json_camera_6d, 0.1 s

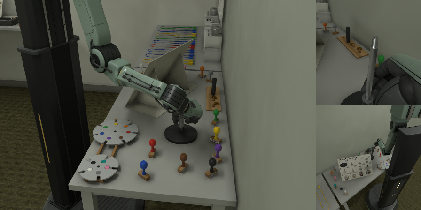R 96 59 1264, -24 56 79, 87 -23 43, 29, tips 19 32 148, 31 80 150, 8 80 149, -13 48 80. Base. Camera 728, 0 -88 -47
{"arm": {"position": [0.096, 0.059, 1.264], "rotation": [-0.425, -0.795, 0.434, 0.873, -0.232, 0.429], "gripper": 0.029, "thumb": [0.019, 0.032, 0.148], "index": [0.031, 0.080, 0.150], "middle": [0.008, 0.080, 0.149], "ring": [-0.013, 0.048, 0.080]}, "base": [0.000, 0.000, 0.000]}

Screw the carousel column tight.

{"arm": {"position": [0.099, 0.058, 1.262], "rotation": [-0.664, -0.701, 0.261, 0.647, -0.362, 0.671], "gripper": 0.029, "thumb": [0.019, 0.032, 0.148], "index": [0.031, 0.080, 0.150], "middle": [0.008, 0.080, 0.149], "ring": [-0.013, 0.048, 0.079]}, "base": [0.000, 0.000, 0.000]}
